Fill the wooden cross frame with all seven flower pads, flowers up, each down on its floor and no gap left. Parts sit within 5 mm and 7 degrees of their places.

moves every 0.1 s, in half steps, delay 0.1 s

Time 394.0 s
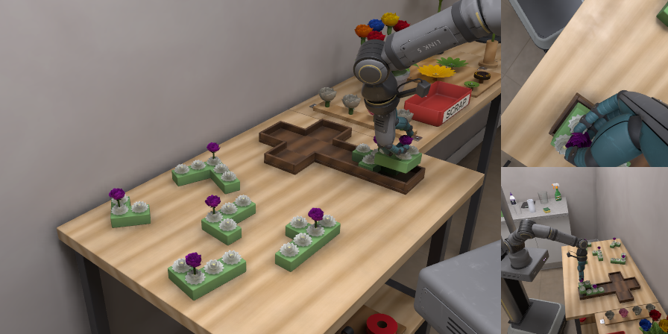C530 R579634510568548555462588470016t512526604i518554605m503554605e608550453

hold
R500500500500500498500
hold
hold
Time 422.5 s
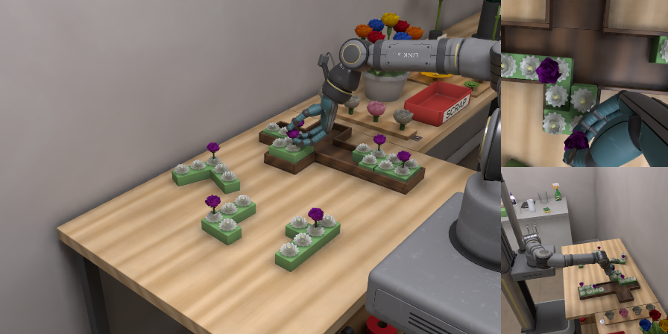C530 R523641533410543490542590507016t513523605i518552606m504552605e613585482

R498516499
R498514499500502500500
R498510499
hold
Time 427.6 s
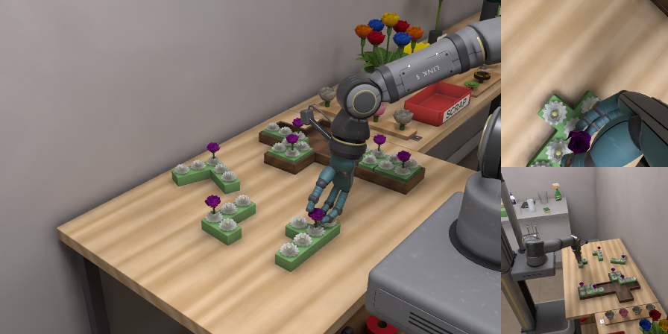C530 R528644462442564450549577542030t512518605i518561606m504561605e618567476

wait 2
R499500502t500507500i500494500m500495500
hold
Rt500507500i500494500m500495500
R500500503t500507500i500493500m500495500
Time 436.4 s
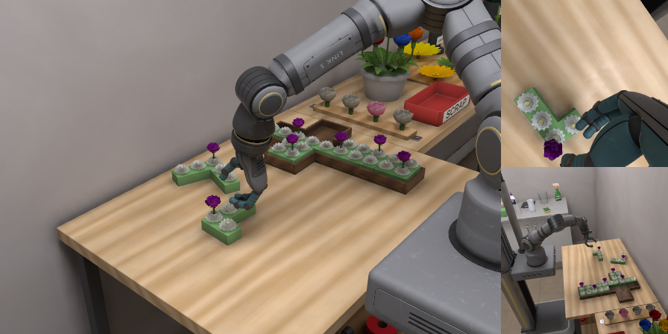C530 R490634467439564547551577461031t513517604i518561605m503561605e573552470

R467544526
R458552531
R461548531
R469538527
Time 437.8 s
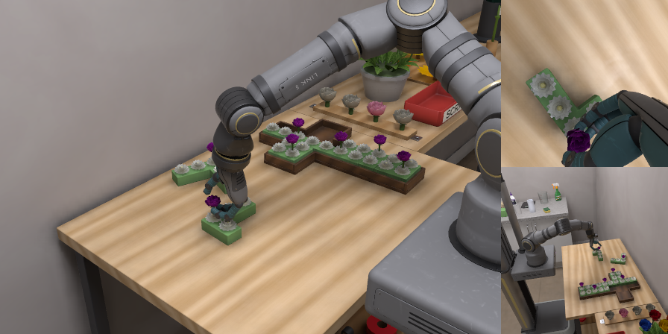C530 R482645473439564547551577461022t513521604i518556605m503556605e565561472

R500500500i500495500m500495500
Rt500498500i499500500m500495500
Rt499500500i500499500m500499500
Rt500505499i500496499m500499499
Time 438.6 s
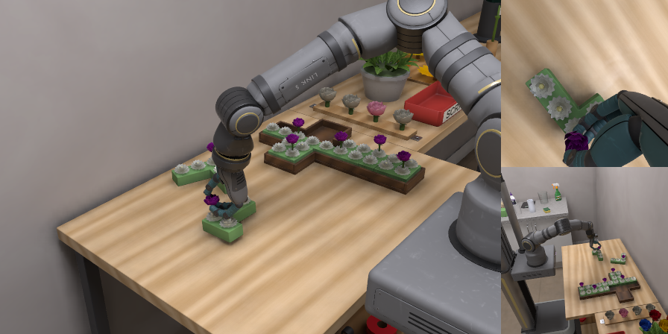C530 R482643473439564547551577461017t513523604i518552605m503551605e565560472

R519394526i500496499m500498500
R539382552500498500500e572458500
R558388581500496500500t500505499e590464505
R578414608502496501500t500506499i499495499m500498499e602476512
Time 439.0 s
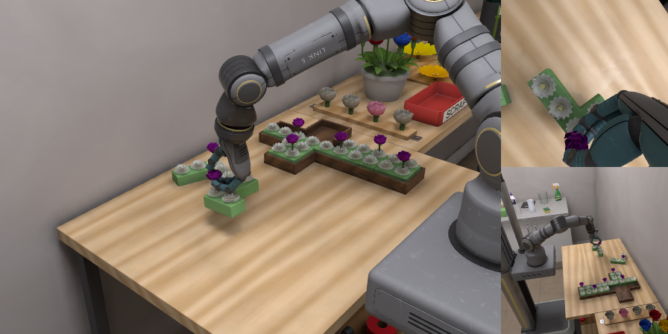C530 R485627478439564547551577461016t513523604i518552605m503551605e575553472

R591440624502496501500t501507499i499494499
R598468634503496502500
R602484639502494504500
R603496641t501508498
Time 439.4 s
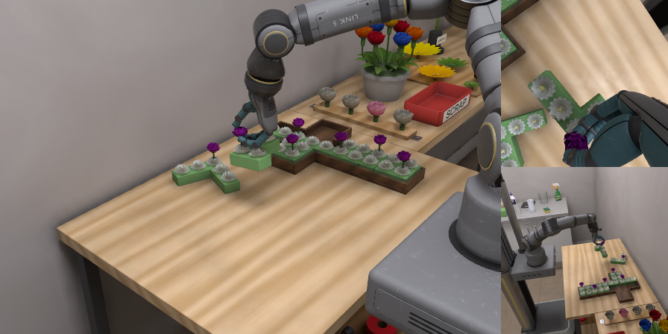C530 R499618497437563545551577463015t513523604i518551606m503550605e591552474

R603498641502494501500
R603500641502496501500
R603500638503494502500
R605502639
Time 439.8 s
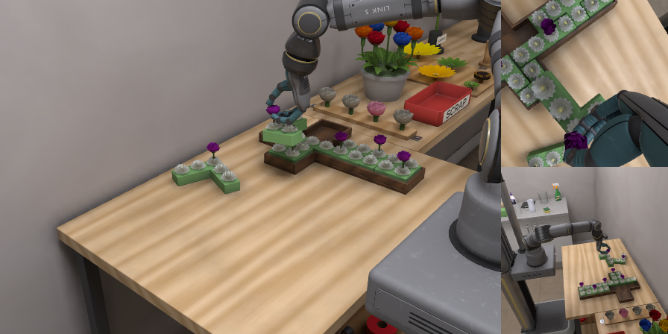C530 R516617520435562544551578465015t513523604i518552606m503550605e603557476

R603502638503496502500e540548516
R596500630502496501500
R587502619502496501500
R573506597502496501500
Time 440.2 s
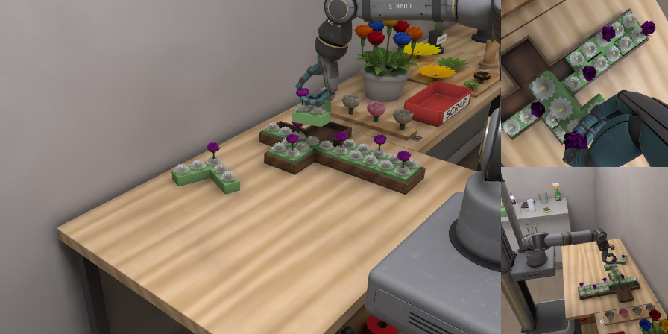C530 R532617542433561542551579467015t513523604i518552606m503550605e608564478

R555516574
R535536547
R519554528
R508566513
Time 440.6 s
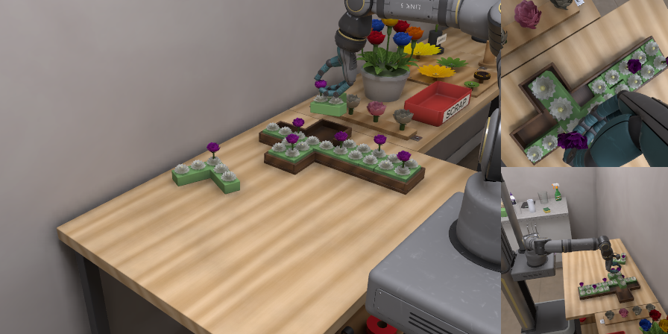C530 R541621553432560541551580468015t513523604i518552606m503550605e608569480

R502564504
R500552500
R498536499
R500520500
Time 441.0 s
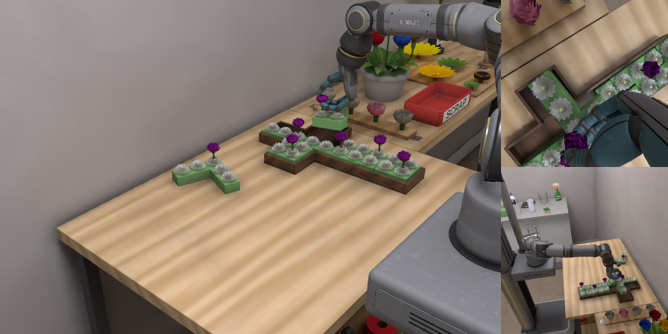C530 R541631554432560542551580468015t513523604i518552606m503550605e609573482

hold
hold
hold
R498502499506504502500
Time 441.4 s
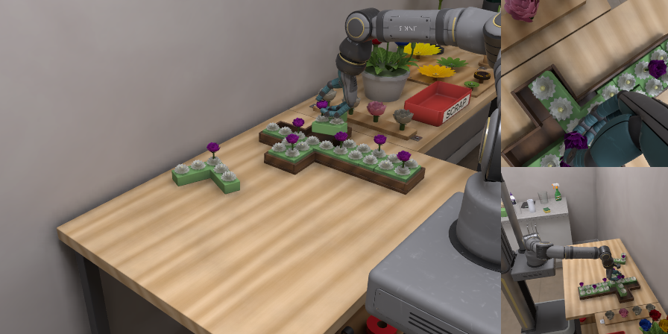C530 R541632554432560542551580468015t513523604i518552606m503550605e609573482

R500504497510506503500
R501510496515510503500t500507498i500494498m500499500
R502514497516510504500
R501520496512508504500
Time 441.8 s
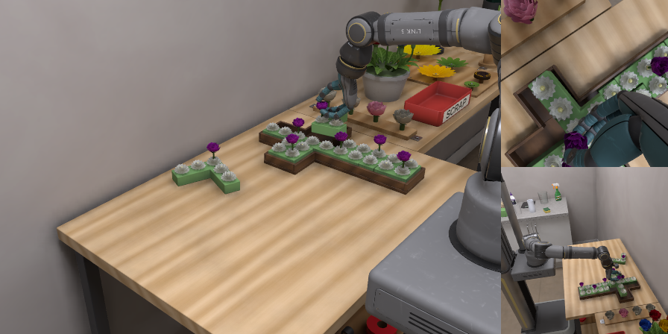C530 R541633554433556549548583472015t513523604i518551606m503550605e611572480

R500526497509506501500
R498528499
R498532499
R500530500
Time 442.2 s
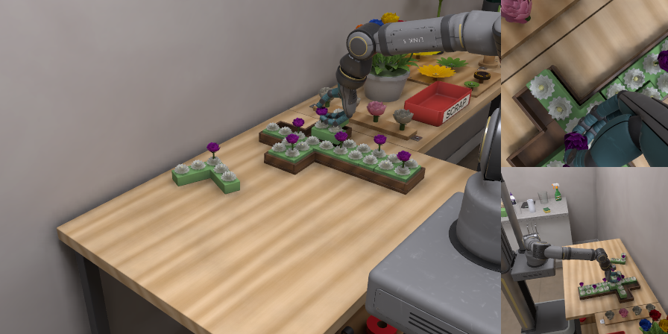C530 R542638554434553553547584474015t512523604i518551606m503550605e612572480

R500530500
R501526498
R503522500
hold
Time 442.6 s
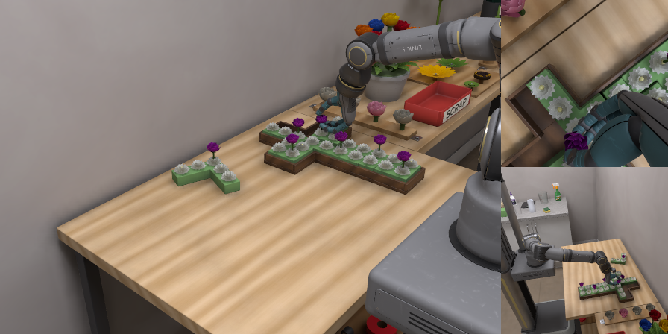C530 R542642554434553553547584474015t512523604i518551606m503550605e612574481

hold
R500502500
hold
hold
hold
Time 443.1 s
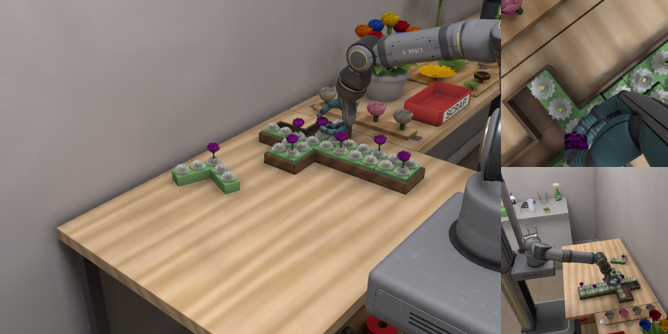C530 R542643554434553553547584474015t513523604i518551606m503550605e612574481

Rt501506499i500496499
R500500500t500502500i500499500
R499498502495500494500t500499500i500501500m500501500
R496496502489500487500t500499500i500501500m500502500
R496496502484500481500t500498500i500502500m500503500
R497496500484500481500t500498500i500503500m500503500
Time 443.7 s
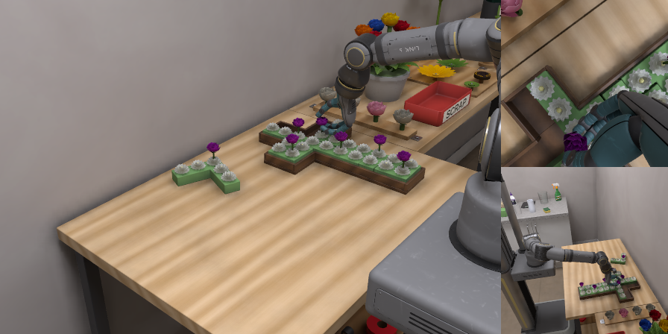C530 R542643554437559550551580470019t513520605i518553606m503552605e609574482

R500498500489500485500t500494500i500507500m500507500
Rt500494500i500508500m500508500
Rt500497500
Rt500501500
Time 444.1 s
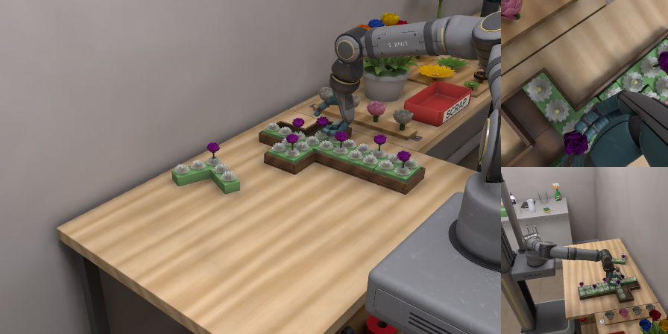C530 R542643554441565547556575466031t513515605i518560606m503558605e605575483

Rm500503500
hold
R502496497m501504500
R509490494m501504501
R517478487
R524464480
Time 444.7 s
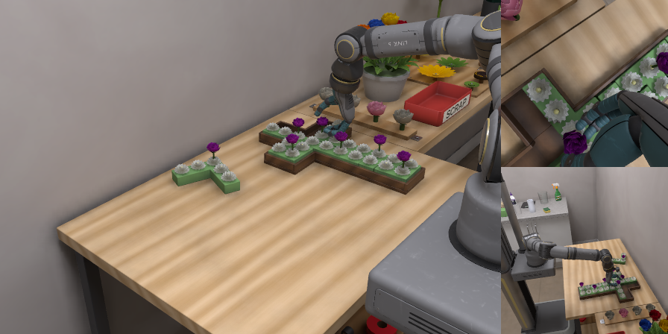C530 R543642553441566547557575466032t513517605i518561606m504562605e606573482

R519448477500502500500m500499500
R507438473500504500500
R476442468499508502500
R441462458498512503500
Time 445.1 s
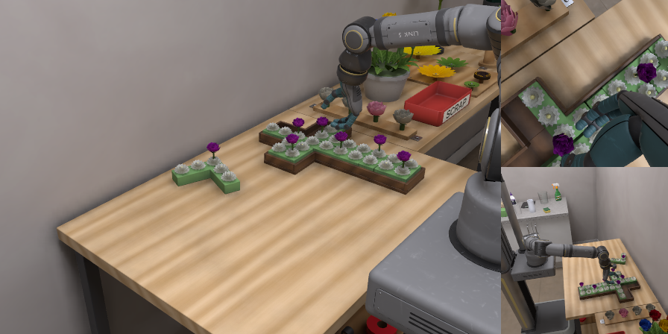C530 R545634550442565548556575466031t513517605i518561606m504562606e610567479

R407482448499518504500e458484504
R381496437499524504500
R366500429501526506500
R359500426500528507500
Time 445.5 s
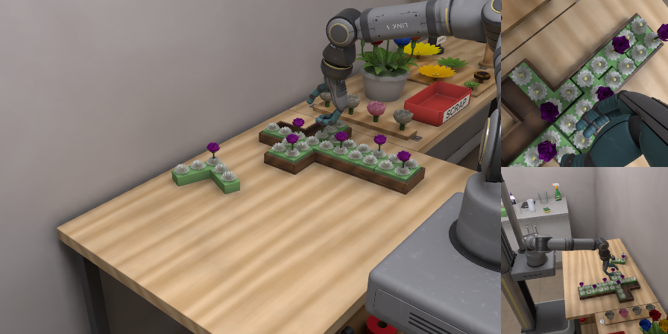C530 R531631541445564554551576460031t513517605i518561606m504561605e601564480

R357500425500528507500
R357498425500528507500
R362500425501528506500
R365500428501526506500
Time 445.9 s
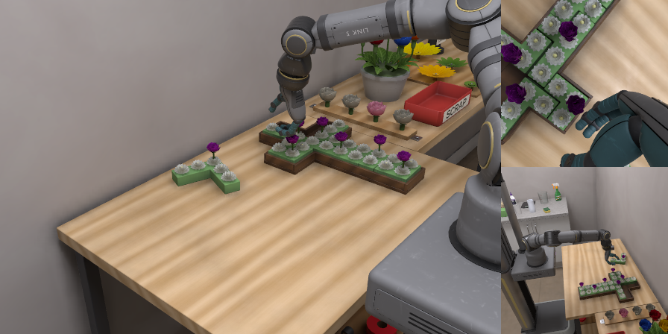C530 R508631530452562562541578453031t513517605i518561606m504561605e585564480

R379506435501524506500
R396514445501520506500
R426520459502514504500
R451520472500510503500
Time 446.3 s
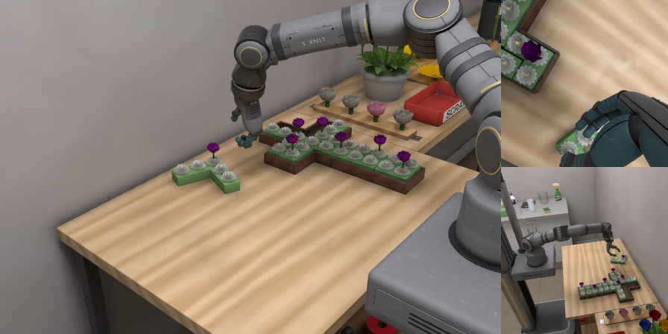C530 R489632520459561568532579448031t513517605i518561606m504561605e569567477

R473514486
hold
hold
hold
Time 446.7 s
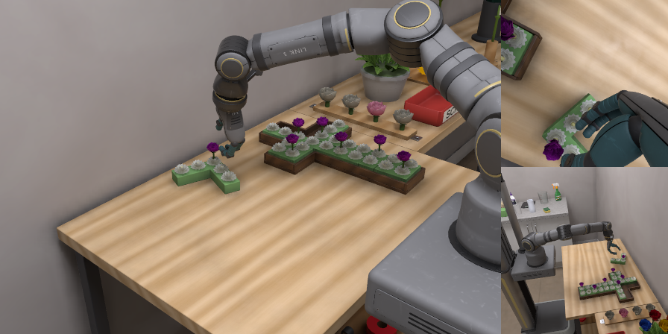C530 R484634517461561569530580447031t513517605i518561606m504561605e566568476

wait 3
R502498501
hold
hold
R495512511
R488526523
R479542539
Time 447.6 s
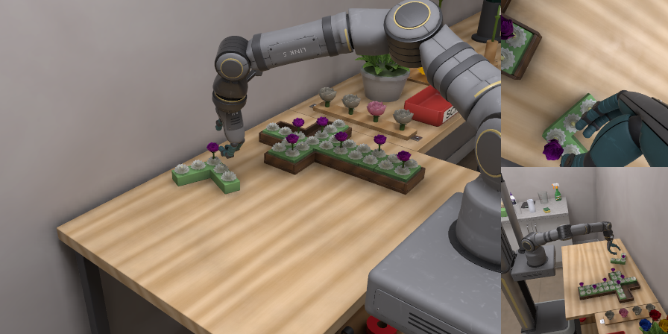C530 R484635518461560569530580447031t513517605i518561606m504561605e565570476

R473550547
R475544546
R480536538
R488522523
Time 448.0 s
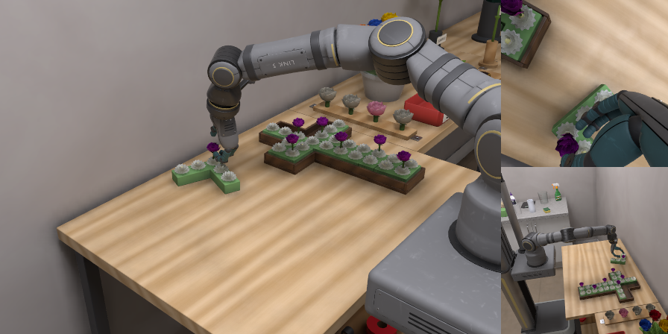C530 R480642525461561569530579447031t513517605i518561606m504561605e558579475

R495510511
hold
Rm499500500
hold
hold
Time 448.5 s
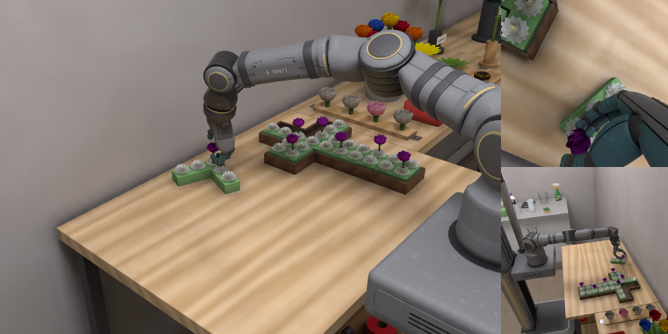C530 R479644527461561569530580447031t513517605i518561606m503560605e557580475

R500500500t500505500i499492499m500495500
hold
Rt500505500m500495500
Rt500505500i500495500m500495500
Ri500499500m500495500
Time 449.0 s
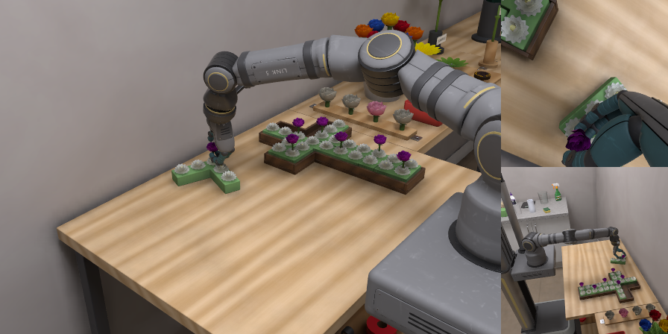C530 R479645527461560569530580447021t513522605i517554605m503556605e557580475

Rt500499500i500501500m500494500
Rt500504499i500498499m500499499
R500496500t500508498i500495499m500499499
R500478500t500509498
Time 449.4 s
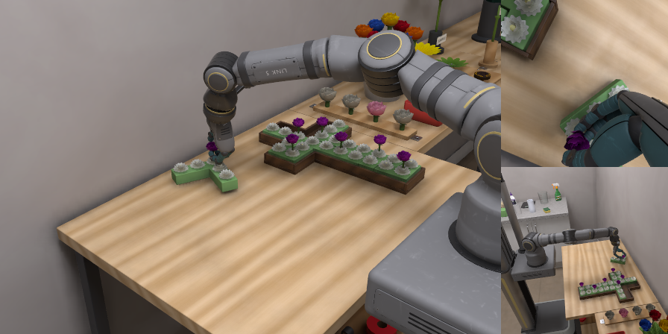C530 R479645527461560569530580447019t513522605i517554605m503553606e557580475

R500456500i500495499m500498499
R504436498500494500500m501497499
R507426493502486501500
R514438483502472501500t501507498
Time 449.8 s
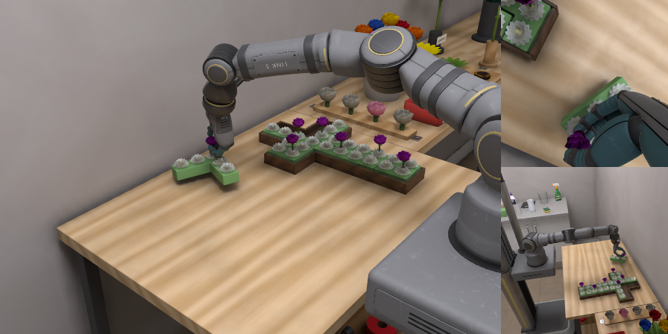C530 R479638527460560569531580448017t512524604i518553605m503553605e558576475

R521458474502456501500
R527480465502442501500e576470528
R530492458502432501500
R531498456500426503500
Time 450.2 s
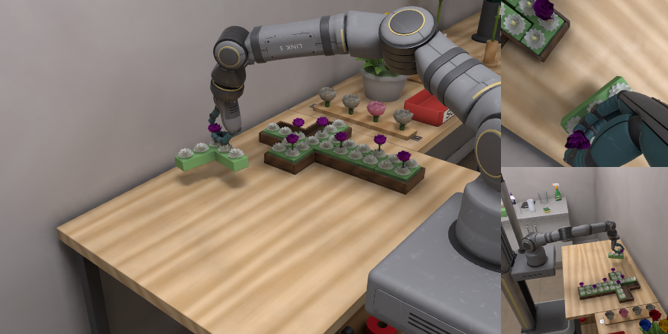C530 R482631522444559558542580458017t513524604i518553605m504553605e569570479

R531498453500422503500
R530498455500422503500
R530498455500422503500
R530500455500422503500
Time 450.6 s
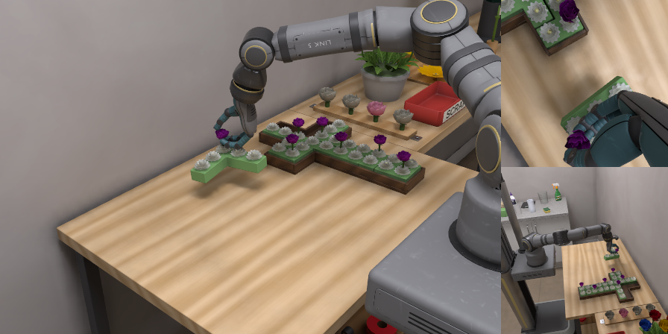C530 R486631514424558530554581479017t513524604i518553605m504553605e581569482

R529500457500422503500
R527500455498422503500
R526500457498422503500
R525502459498426503500
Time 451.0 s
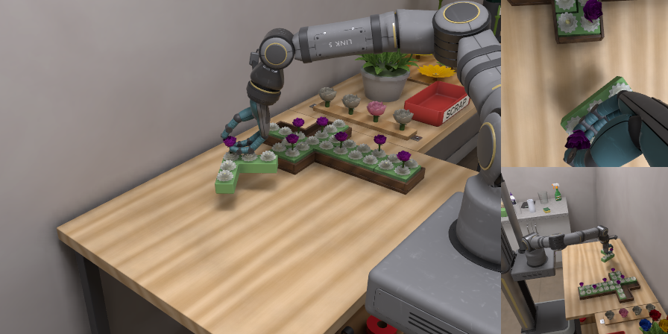C530 R490631506418557495557582503017t513524604i518553605m504553605e589572484

R522506462500432503500
R518520468499444502500
R512530477499458502500t502507499
R509532484499472502500
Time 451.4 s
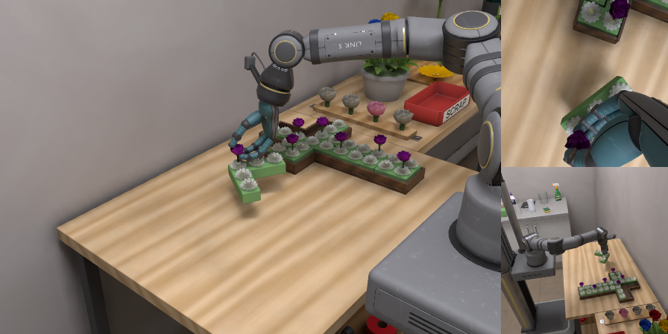C530 R494633499424556466551583523017t513524604i518553605m504553605e592577485

R504526491
R502516497
hold
hold
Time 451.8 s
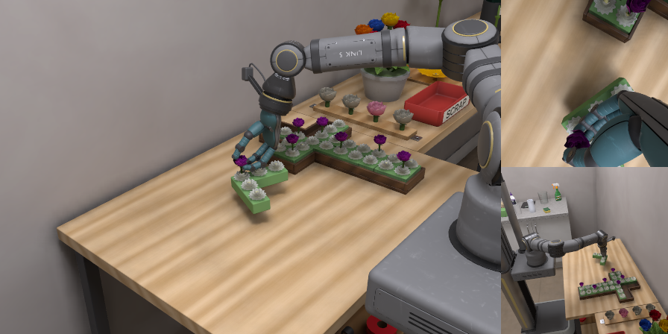C530 R495637497427555459548583527017t514524605i518553605m504553605e592579485

hold
hold
R500510500497494500500
R500522500495490504500
R499536502494490505500
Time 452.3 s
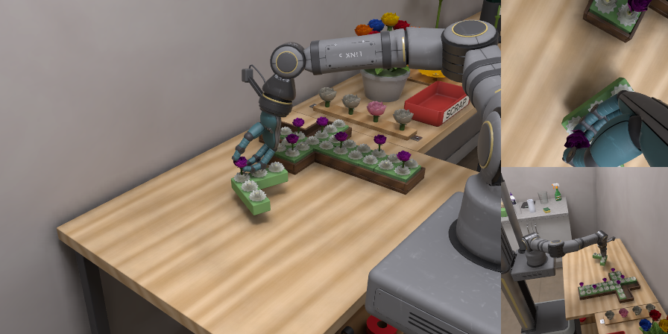C530 R495638497428555458548584527017t514524605i518553605m504553605e592580485

R499540502497492505500
R499536502
R500526500
R500516500
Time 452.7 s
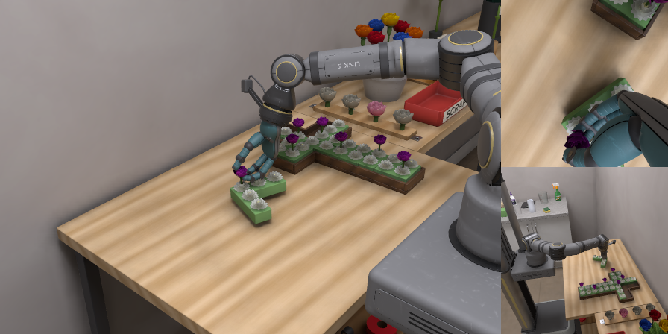C530 R495644497429552453544585528017t514524605i518553605m504553605e591584486

hold
hold
hold
R500500503t500506498i500497499m500499499
